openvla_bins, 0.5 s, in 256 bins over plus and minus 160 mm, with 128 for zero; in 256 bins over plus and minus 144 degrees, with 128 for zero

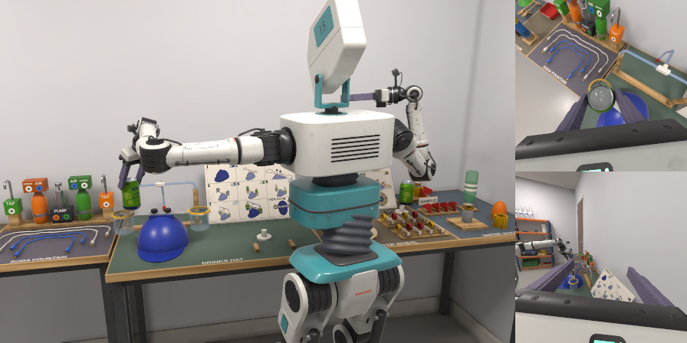R 343 -291 1634, -97 2 24, 23 -18 96, 128. L -480 45 1548, -39 76 52, 59 -22 77, 65. Base. Camera 693, -1 -97 -26

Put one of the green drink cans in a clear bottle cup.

128 128 128 128 128 128 255 122 130 127 128 127 128 113 128 128 128
